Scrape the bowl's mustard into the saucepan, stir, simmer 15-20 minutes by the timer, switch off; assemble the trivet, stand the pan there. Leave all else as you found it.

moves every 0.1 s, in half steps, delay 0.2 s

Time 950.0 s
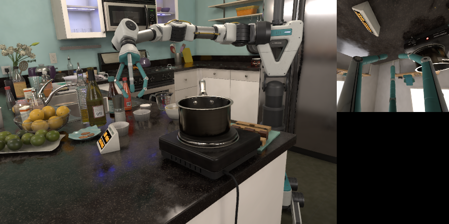C516 R465542462510575435592467476039t500474699i522513699m478513699e511487583

hold
hold
hold
hold
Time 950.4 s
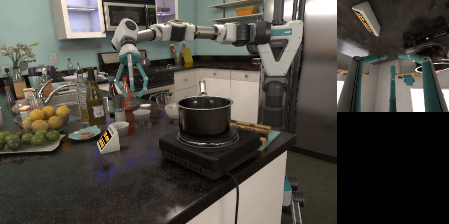C516 R465542462510575435592467476039t500474699i522513699m478513699e511487583

hold
hold
hold
hold
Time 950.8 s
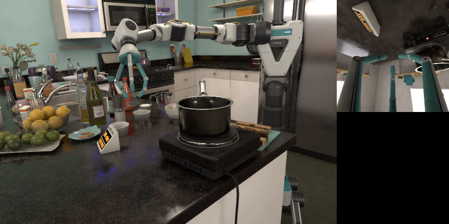C516 R465542462510575435592467476039t500474699i522513699m478513699e511487583

hold
hold
hold
hold
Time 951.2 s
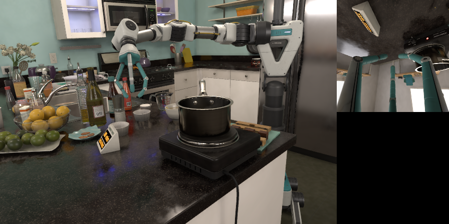C516 R465542462510575435592467476039t500474699i522513699m478513699e511487583

hold
hold
hold
hold
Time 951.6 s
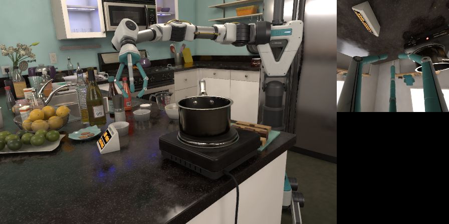C516 R465542462510575435592467476039t500474699i522513699m478513699e511487583

hold
hold
hold
hold
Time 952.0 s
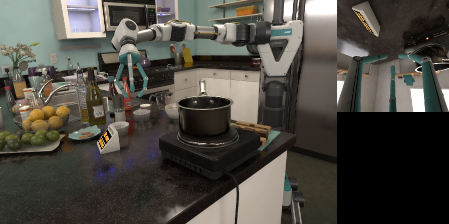C516 R465542462510575435592467476039t500474699i522513699m478513699e511487583

hold
hold
hold
hold
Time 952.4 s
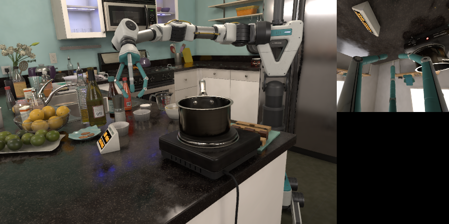C516 R465542462510575435592467476039t500474699i522513699m478513699e511487583

hold
hold
hold
hold
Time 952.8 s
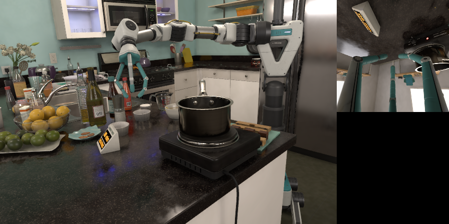C516 R465542462510575435592467476039t500474699i522513699m478513699e511487583

hold
hold
hold
hold
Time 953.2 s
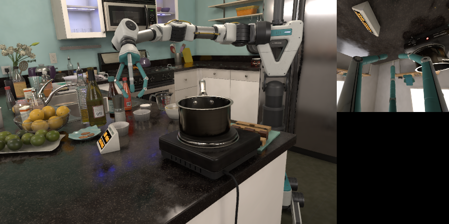C516 R465542462510575435592467476039t500474699i522513699m478513699e511487583

hold
hold
hold
hold
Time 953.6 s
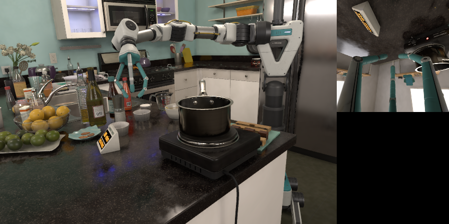C516 R465542462510575435592467476039t500474699i522513699m478513699e511487583

hold
hold
hold
hold
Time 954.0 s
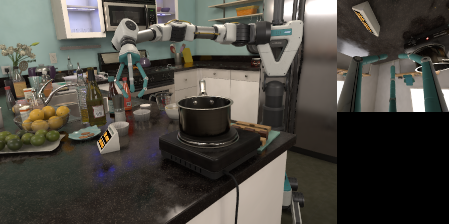C516 R465542462510575435592467476039t500474699i522513699m478513699e511487583

hold
hold
hold
hold
